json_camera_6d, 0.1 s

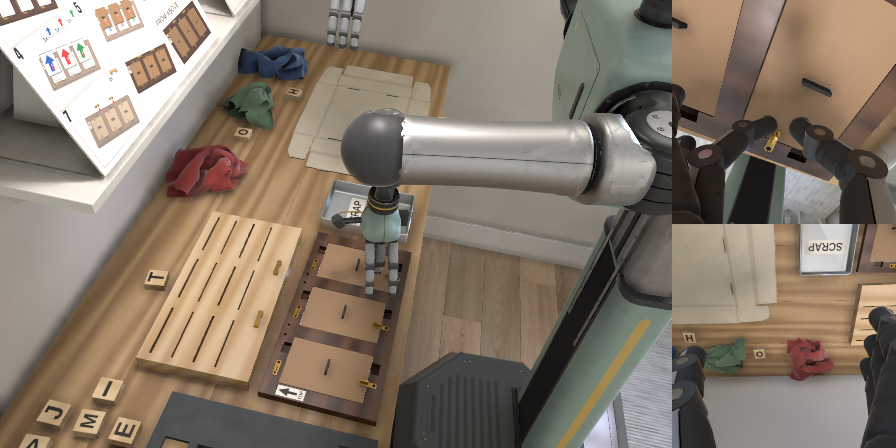R 25 -410 1255, -8 73 68, -15 67 -73, 126, tips 0 -75 145, 23 74 147, 0 74 147, -23 74 147. L 78 78 1256, -7 77 64, -11 -64 76, 9, tips 0 14 144, 23 -82 143, 0 -13 146, -23 -83 143. Base. Camera 963, 8 -73 -68
{"right": {"position": [0.025, -0.410, 1.255], "rotation": [0.985, 0.159, -0.061, -0.153, 0.667, -0.729], "gripper": 0.126, "thumb": [0.000, -0.075, 0.145], "index": [0.023, 0.074, 0.147], "middle": [0.000, 0.074, 0.147], "ring": [-0.023, 0.074, 0.147]}, "left": {"position": [0.078, 0.078, 1.256], "rotation": [-0.992, 0.017, -0.127, -0.108, -0.639, 0.762], "gripper": 0.009, "thumb": [0.000, 0.014, 0.144], "index": [0.023, -0.082, 0.143], "middle": [0.000, -0.013, 0.146], "ring": [-0.023, -0.083, 0.143]}, "base": [0.000, 0.000, 0.000]}

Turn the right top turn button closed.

{"right": {"position": [0.024, -0.410, 1.255], "rotation": [0.985, 0.159, -0.061, -0.153, 0.668, -0.728], "gripper": 0.126, "thumb": [0.000, -0.075, 0.145], "index": [0.023, 0.074, 0.147], "middle": [0.000, 0.074, 0.147], "ring": [-0.023, 0.074, 0.147]}, "left": {"position": [0.035, 0.071, 1.257], "rotation": [-0.860, 0.301, -0.412, -0.510, -0.530, 0.678], "gripper": 0.013, "thumb": [0.000, 0.016, 0.145], "index": [0.023, -0.098, 0.133], "middle": [0.000, -0.014, 0.146], "ring": [-0.023, -0.098, 0.133]}, "base": [0.000, 0.000, 0.000]}
